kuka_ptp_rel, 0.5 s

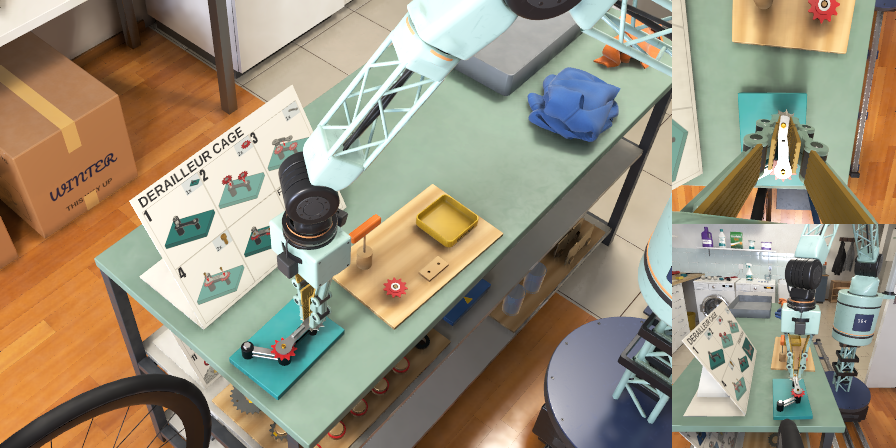R joints 36 52 94 0 34 149, 704 -495 89, 0 0 -100, 9 100 0, 13. Torso joints 224. Camera 1329 122 1385, -48 -43 -77, -68 74 1

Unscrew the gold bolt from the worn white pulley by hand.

PTP_REL {A1 0.01, A2 0.27, A3 -0.19, A4 0.00, A5 -0.01, A6 -0.01}
GRIP(0.0)
